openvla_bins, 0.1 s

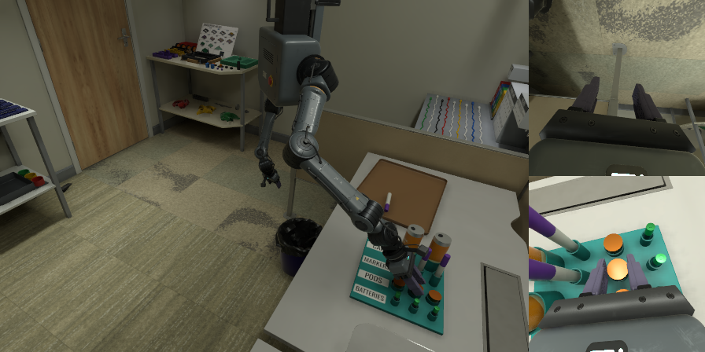R 483 344 982, 59 80 12, -48 46 -74, 36. L 66 49 1986, 28 52 81, -77 -38 51, 60. Base. Camera 1581, 4 -83 -56

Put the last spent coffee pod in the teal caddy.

128 128 128 128 128 128 138 128 128 128 128 128 128 163 128 128 128
